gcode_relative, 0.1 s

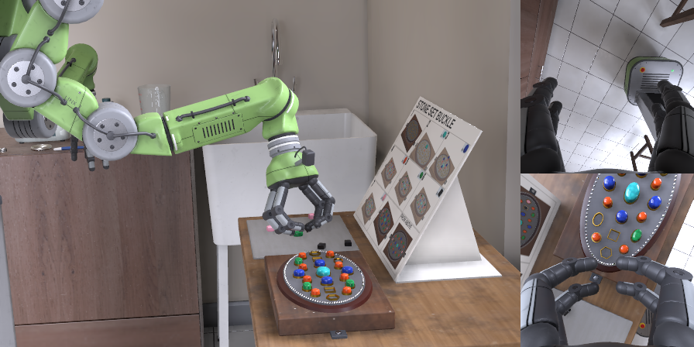R 416 -403 74, -1 -43 -91, -100 1 1, 21, tips 18 -18 130, 18 18 131, -18 19 131, -18 -19 130. L 278 426 87, 0 0 -100, 0 -100 0, 126, tips 18 74 147, 18 -74 147, -18 -74 147, -18 74 147. Base. Camera -367 -1688 541, 46 86 -23, 87 -48 -4

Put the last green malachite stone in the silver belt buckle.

T1 G91 G1 X9.4 Y10.3 Z-0.5 A-0.3 B-0.2 C4.0 S20.9
